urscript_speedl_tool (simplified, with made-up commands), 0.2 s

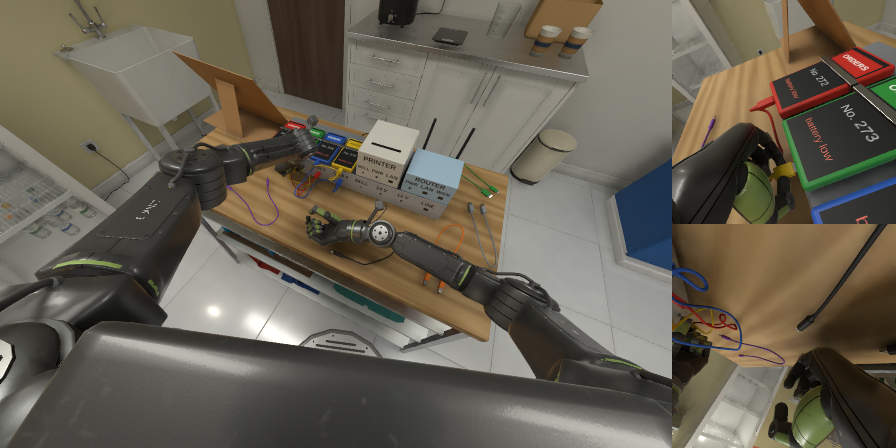R -84 512 369, -87 -35 34, -35 93 5, 10, tips 17 29 106, 18 64 108, 6 43 74, -10 40 66, -21 39 60. L -147 575 607, 17 95 25, 93 -7 -36, 2, tips 15 -34 106, 18 -58 108, 7 -45 63, -10 -43 56, -22 -42 51. Base. Head 7 57. Camera 603, 0 84 55, 100 0 0

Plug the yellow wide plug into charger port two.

right: speedl(in_tool([0.004, 0.001, -0.001, 0.00, 0.00, 0.00]), a=5)
right: rq_move(229)
right: set_thumb([0.000, 0.000, 0.000])
right: set_index([0.000, 0.000, 0.000])
right: set_middle([0.000, 0.000, 0.000])
right: set_ring([0.000, 0.000, 0.000])
right: set_little([0.000, 0.000, 0.000])
left: speedl(in_tool([-0.035, -0.009, 0.003, 0.00, 0.00, 0.00]), a=5)
left: rq_move(255)
left: set_thumb([0.000, 0.000, 0.000])
left: set_index([0.000, 0.000, 0.000])
left: set_middle([0.000, 0.000, 0.000])
left: set_ring([0.000, 0.000, 0.000])
left: set_little([0.000, 0.000, 0.000])
set_base([0.001, 0.000, 0.00])
set_head([0.00, 0.00])
